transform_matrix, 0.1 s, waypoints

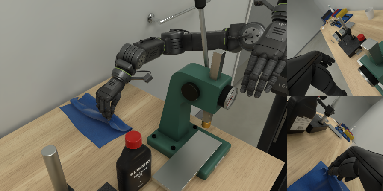R 567 -437 969, 25 2 -97, 97 5 25, 0, tips 15 37 105, 20 44 106, 7 41 107, -11 38 102, -24 40 92. L 470 -66 1217, 0 0 -100, -100 0 0, 81, tips 13 10 103, 18 -89 104, 3 -90 105, -11 -90 102, -24 -88 86. Camera 964 60 1513, -60 -53 -60, -66 75 0
right matrix: -0.057 0.967 0.250 0.567 0.998 0.053 0.020 -0.437 0.006 0.251 -0.968 0.969; gripper: 0.000; thumb: 0.015 0.037 0.105; index: 0.020 0.044 0.106; middle: 0.007 0.041 0.107; ring: -0.011 0.038 0.102; little: -0.024 0.040 0.092
left matrix: 0.001 -1.000 -0.002 0.470 -1.000 -0.001 0.002 -0.066 -0.002 0.002 -1.000 1.217; gripper: 0.081; thumb: 0.013 0.010 0.103; index: 0.018 -0.089 0.104; middle: 0.003 -0.090 0.105; ring: -0.011 -0.090 0.102; little: -0.024 -0.088 0.086

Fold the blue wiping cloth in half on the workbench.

right matrix: -0.037 0.963 0.268 0.570 0.999 0.034 0.016 -0.436 0.006 0.268 -0.963 0.969; thumb: 0.016 0.063 0.094; index: 0.017 0.030 0.100; middle: 0.004 0.033 0.102; little: -0.023 0.040 0.092
left matrix: 0.001 -1.000 -0.001 0.470 -1.000 -0.001 0.001 -0.067 -0.001 0.001 -1.000 1.217
